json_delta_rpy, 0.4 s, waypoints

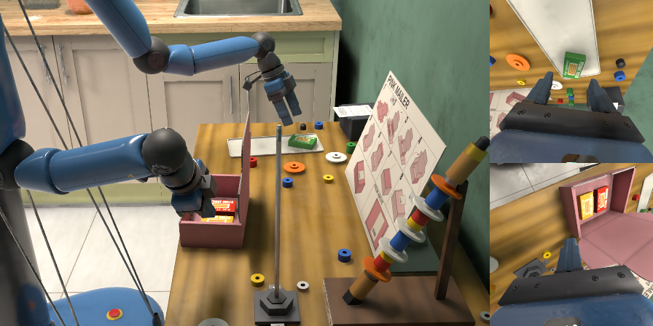R 439 -165 141, 21 49 -85, 0 87 50, 0. L 603 424 93, 40 -14 -91, 32 95 0, 68. Base. Camera 600 -1089 753, -8 88 -48, 100 8 -2

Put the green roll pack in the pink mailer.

{"right": {"position": {"x": 0.2, "y": 0.2, "z": 0.0}}, "left": {"position": {"x": 28.3, "y": -7.7, "z": -69.8}, "rotation": {"roll": -0.1, "pitch": 0.0, "yaw": 0.8}}, "base": {"forward": 0.2, "left": 0.1, "turn_left": 0.0}}
